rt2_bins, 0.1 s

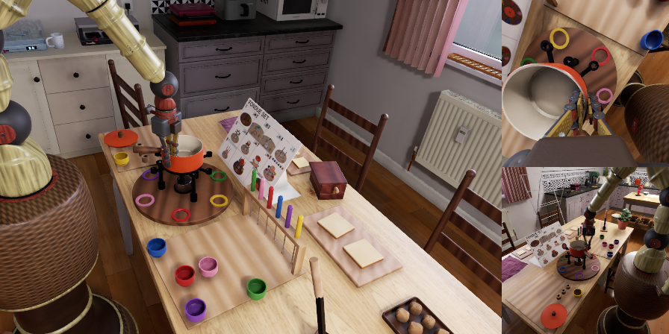R 433 -161 182, 2 0 -100, -99 -17 -2, 6. Base. Camera -231 -1028 927, 65 50 -57, 65 -75 7

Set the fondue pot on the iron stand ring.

0 128 128 128 128 128 128 217 128 128 128
